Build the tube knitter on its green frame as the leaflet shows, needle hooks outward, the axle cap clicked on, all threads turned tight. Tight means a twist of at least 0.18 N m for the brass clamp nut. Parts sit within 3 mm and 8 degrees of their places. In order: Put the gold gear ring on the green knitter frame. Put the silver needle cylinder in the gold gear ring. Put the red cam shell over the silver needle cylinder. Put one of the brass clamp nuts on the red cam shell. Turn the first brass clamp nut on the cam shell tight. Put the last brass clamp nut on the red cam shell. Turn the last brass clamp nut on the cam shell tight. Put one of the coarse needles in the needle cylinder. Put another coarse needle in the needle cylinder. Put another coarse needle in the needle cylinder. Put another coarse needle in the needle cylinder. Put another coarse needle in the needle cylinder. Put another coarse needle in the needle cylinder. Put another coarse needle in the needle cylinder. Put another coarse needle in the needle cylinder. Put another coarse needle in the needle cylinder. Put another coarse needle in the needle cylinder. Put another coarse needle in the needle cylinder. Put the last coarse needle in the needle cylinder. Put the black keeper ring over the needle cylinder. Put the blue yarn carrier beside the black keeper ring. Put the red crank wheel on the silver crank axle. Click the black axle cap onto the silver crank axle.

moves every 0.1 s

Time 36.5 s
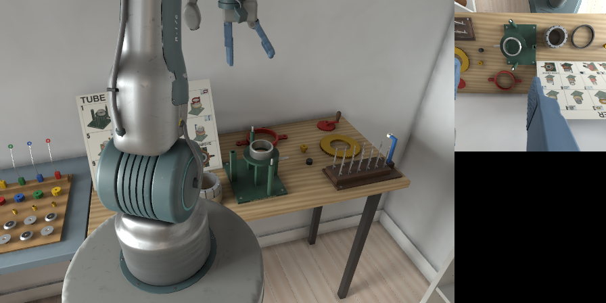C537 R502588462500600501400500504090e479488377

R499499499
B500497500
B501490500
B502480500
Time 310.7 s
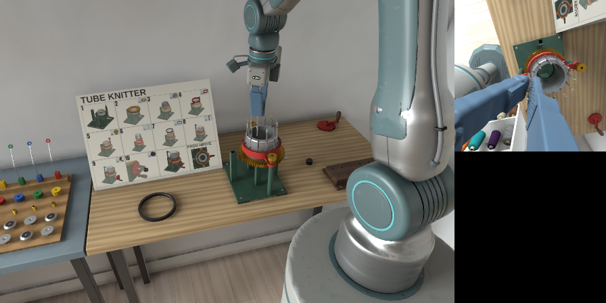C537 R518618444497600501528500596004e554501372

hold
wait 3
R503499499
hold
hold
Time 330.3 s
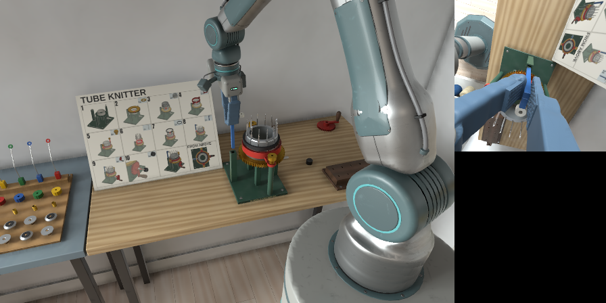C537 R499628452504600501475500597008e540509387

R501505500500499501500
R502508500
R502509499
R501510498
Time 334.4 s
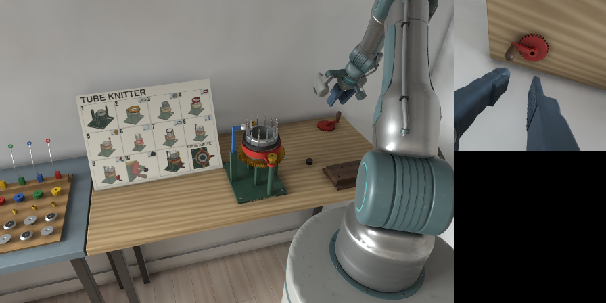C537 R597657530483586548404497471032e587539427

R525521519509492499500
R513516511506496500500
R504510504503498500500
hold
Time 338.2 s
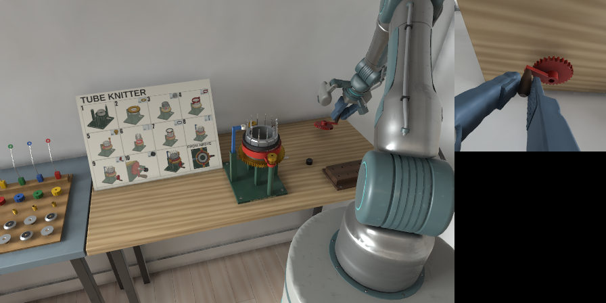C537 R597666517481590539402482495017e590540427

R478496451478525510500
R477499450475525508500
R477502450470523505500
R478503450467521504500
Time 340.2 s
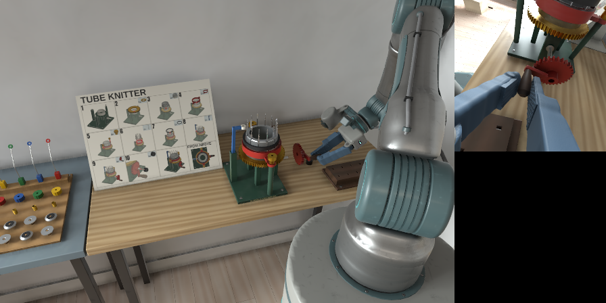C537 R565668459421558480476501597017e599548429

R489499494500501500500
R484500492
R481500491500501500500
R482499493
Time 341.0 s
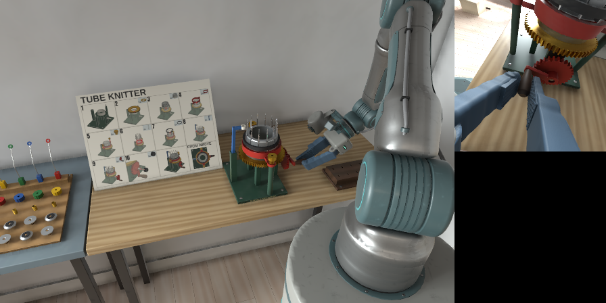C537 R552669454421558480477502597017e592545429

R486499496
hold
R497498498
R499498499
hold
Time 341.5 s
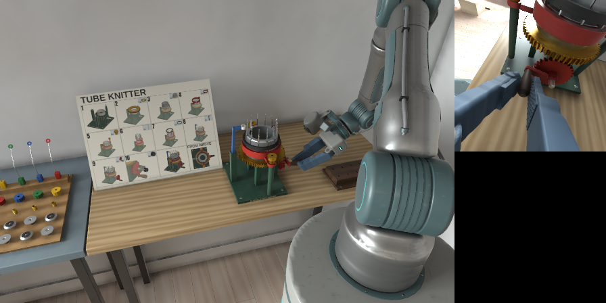C537 R549668454421558481477502597017e590544430

hold
hold
R500499499
hold
R500499500
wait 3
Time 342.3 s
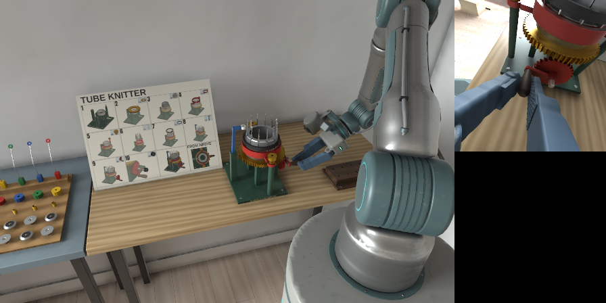C537 R549669454421558480477501597017e590545430

R500506499
R500512499
R499516501
R498516503
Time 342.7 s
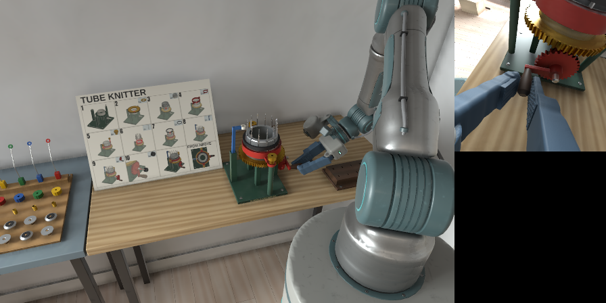C537 R549673454420557480477501597017e591548432

R498510503
R499504502500501499510
R499500501500501499503
R499500501
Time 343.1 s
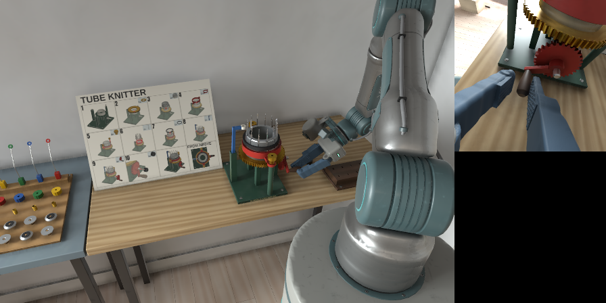C537 R549675455421558481477501597027e590550433

R499503503
R498506505
R497509508
R496509510
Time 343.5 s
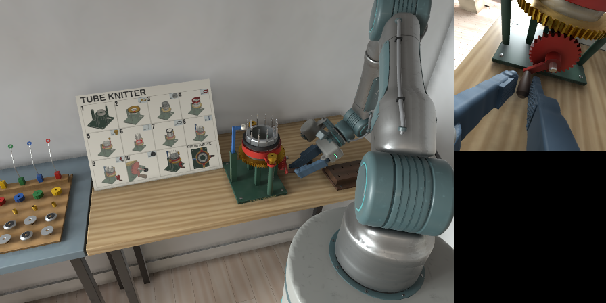C537 R548679458421558480477502597020e590553435

R495506513
R494502514
R494500513
R496498510
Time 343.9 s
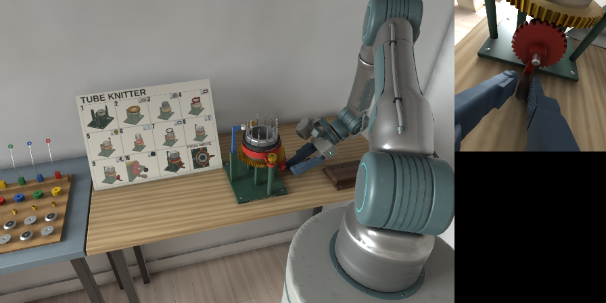C537 R546680464421558480477502597020e588557437

R501495506
R508490503
R516484503
R520480504500500499500
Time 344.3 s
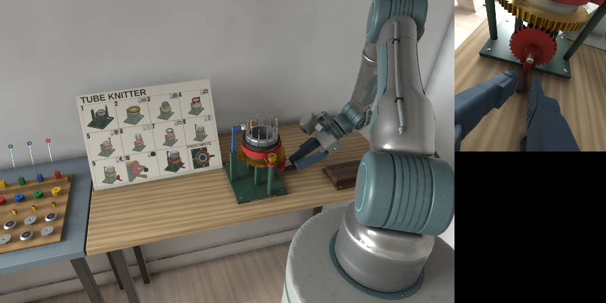C537 R549677466421558481477502597020e589555436

R517483504498498492500
R512489504495497484500
R508493505491498473500
R509495506488501464510
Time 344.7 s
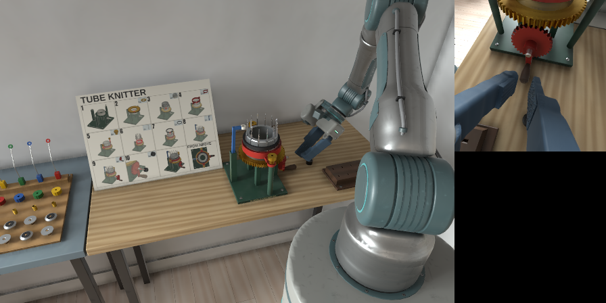C537 R556671468441576473478517596020e585546432

R512496507485509458500
R516498507485517456500
R519500507491525457500
R521500507498529459500
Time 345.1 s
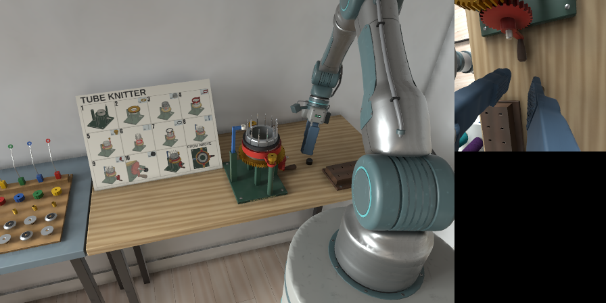C537 R563671472485594470522533592030e571539429

R519500505505528461500
R516500504509525462500
R513501502510519464500
R511501501509514468500
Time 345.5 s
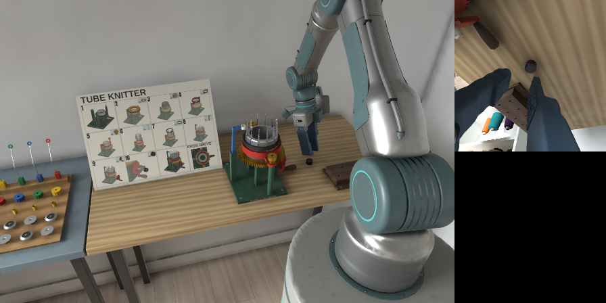C537 R569671474526595481560499580030e559536427

R508503501507509475500
R505505500504505484500
R502505499501502492500
hold
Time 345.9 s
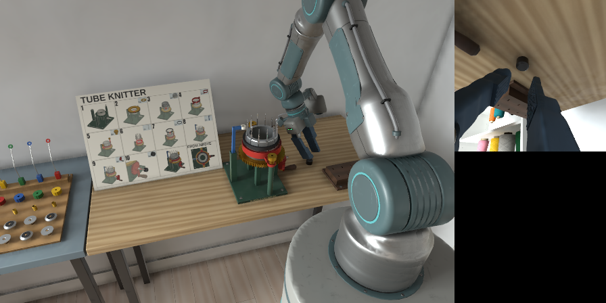C537 R570673475543589484564482575030e552540428

R501499498500500499500
hold
hold
R501502498
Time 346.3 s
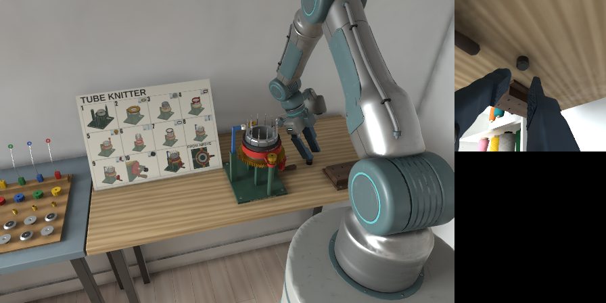C537 R571673475544588484564482575030e552540428

R502506498
R502512498
R502517498
R501517498
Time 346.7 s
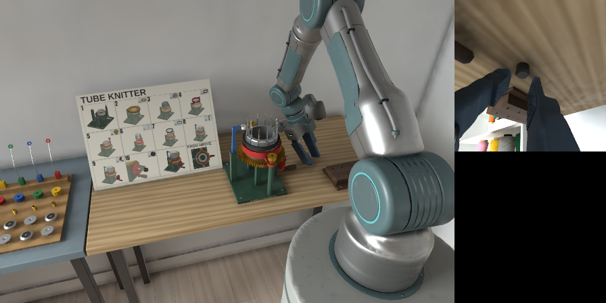C537 R571680474544588484564482575030e551543431

R500513497
R499506498
hold
R500500499500500500470
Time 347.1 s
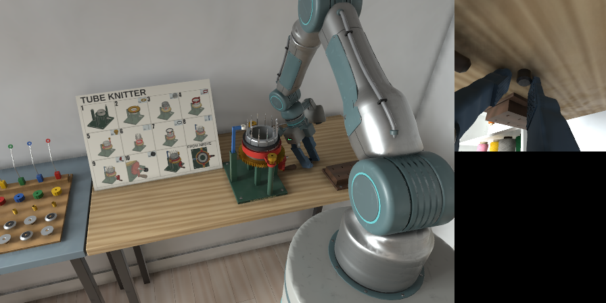C537 R571682474544588484564482575030e551546432

hold
hold
hold
hold
hold
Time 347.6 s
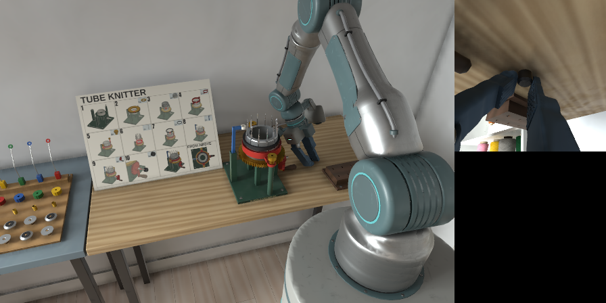C537 R571682474544588483564482575021e551546432

R500493499501500501500
R499485498500500504500
R493477495498500513500
R486474493496499523500
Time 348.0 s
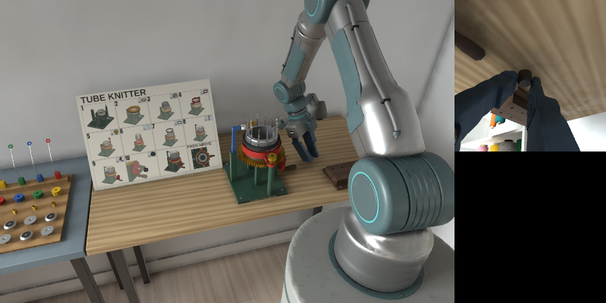C537 R569676472533593482565491575021e553541429

R481475493495493533500
R477478494495487540500
R478486498499482542500
R481495501504479541500
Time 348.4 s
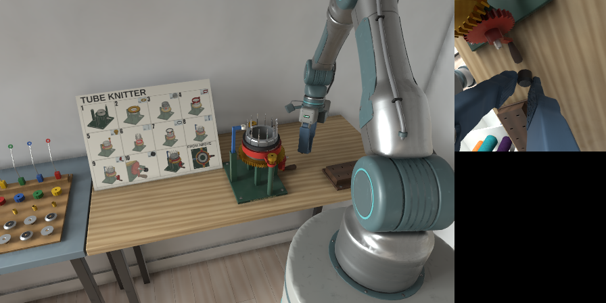C537 R560669470486596477542527587021e566533424

R484501501507478540500
R486503498511481542500
R488504494513485545500
R491503492515491545500
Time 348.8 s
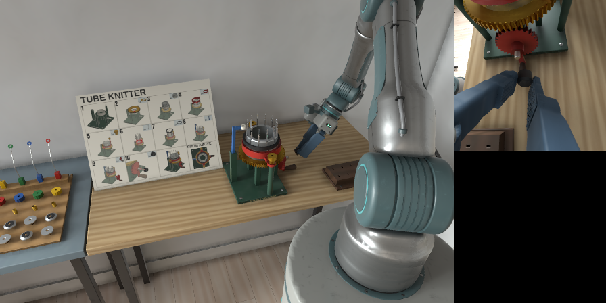C537 R555671469438576479500527596021e581541429

R493503493516497541500
R495503494514501532500
R497502495509503522500
R498500497505502512500
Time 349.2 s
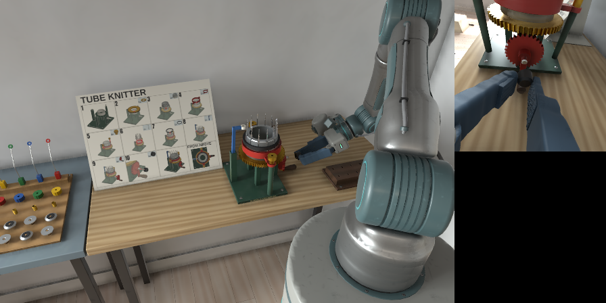C537 R553672467412547489493510599021e595555434

hold
R499499499
hold
hold
R496499498
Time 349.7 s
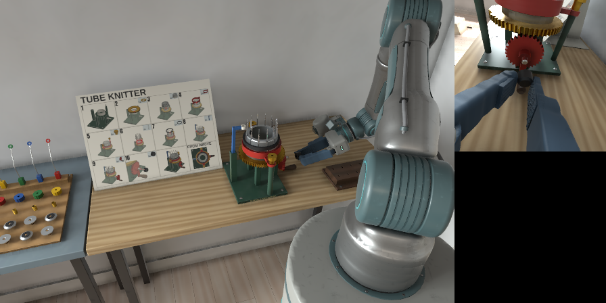C537 R553672467412546490493509599021e597557435

R491499497500501499500
R486499496500502499500
R484499495500502499500
R485499496
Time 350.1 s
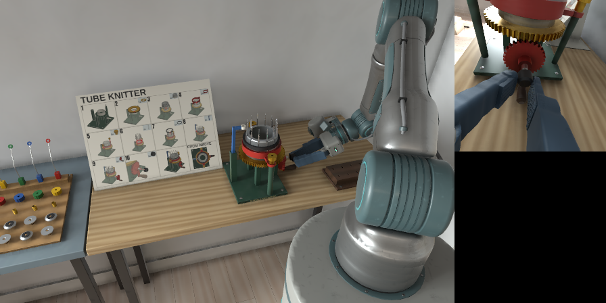C537 R548672465412547492496509600021e594555435

R486499496
R488499497
R490499497
R491499497
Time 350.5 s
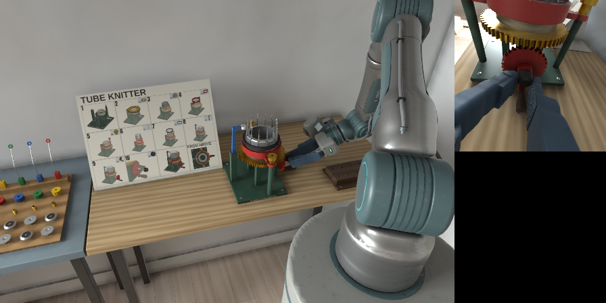C537 R544672464412547492496509600021e591554435

R489499496
R488499496
hold
hold
R492499497
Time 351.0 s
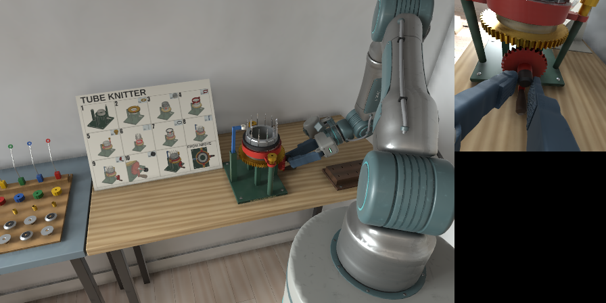C537 R544672464412547492496508600020e591554435

R496499498
R499499498
R501499499
R501499499
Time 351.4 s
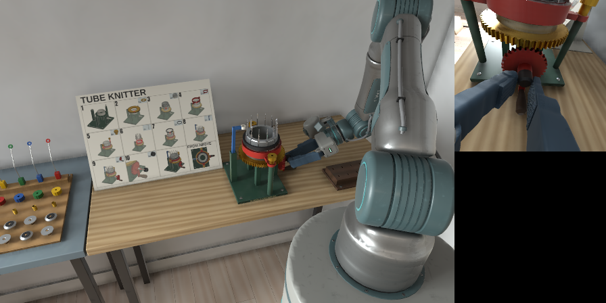C537 R544672464412547492495509600021e591554435

R501499499
hold
hold
R501499499500500500511
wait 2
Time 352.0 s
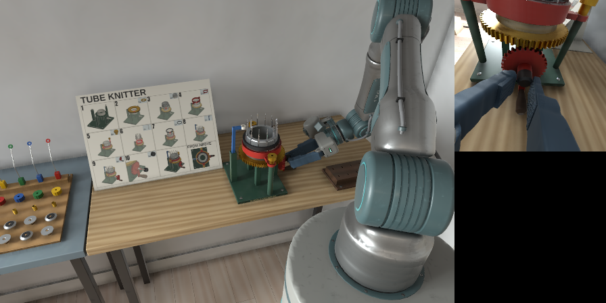C537 R544672464412547492496509600030e591554435

hold
R503497499
R506494501
R512488503
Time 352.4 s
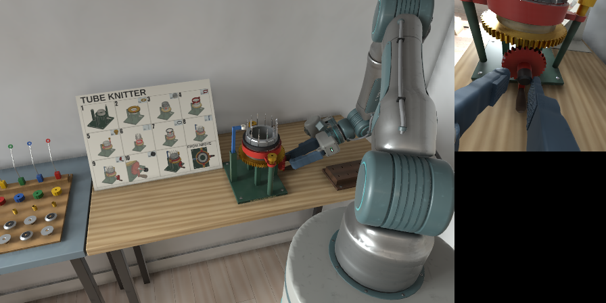C537 R546671465412547492495509600032e592554434

R519480505
R523471505
R523463505
R520457504500500500528
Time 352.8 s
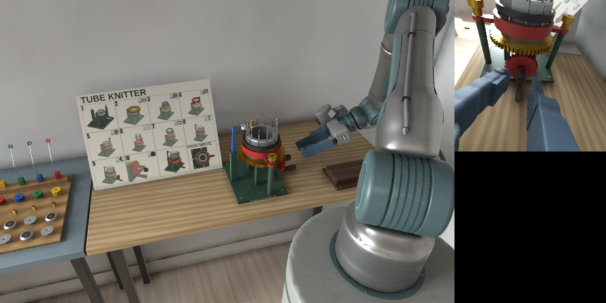C537 R555660467412547492496509600032e596547429

R517454504
R514455503
R512459502
R510468501
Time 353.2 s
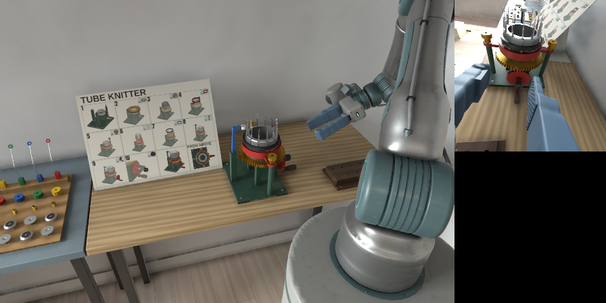C537 R561642469412547492496509600060e597536421

R507478501
R503488500
hold
hold
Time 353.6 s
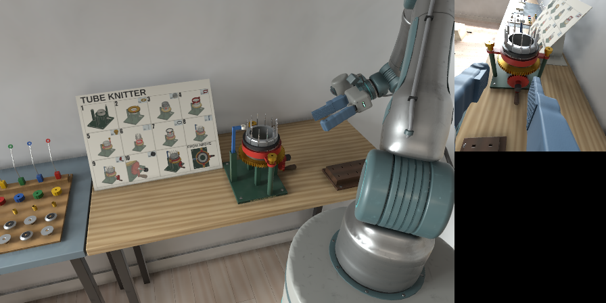C537 R564636470412547492496509600060e597533419

hold
hold
hold
hold
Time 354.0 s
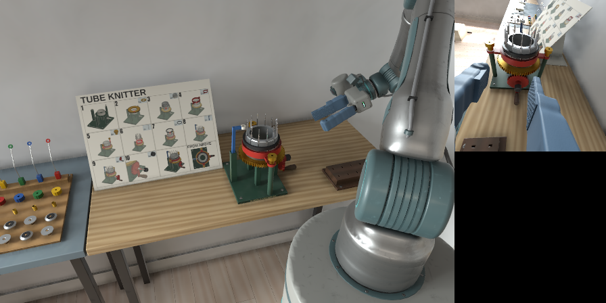C537 R563636470412547492496509600060e597533419

hold
hold
hold
hold
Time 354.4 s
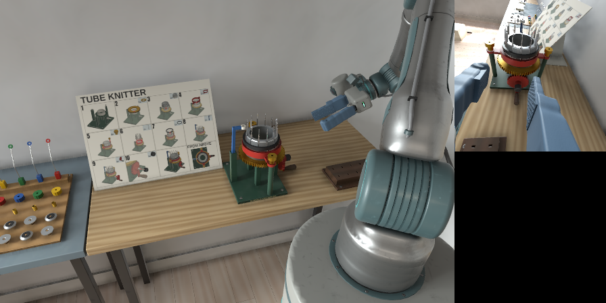C537 R563636470412547492496509600060e597533419

done
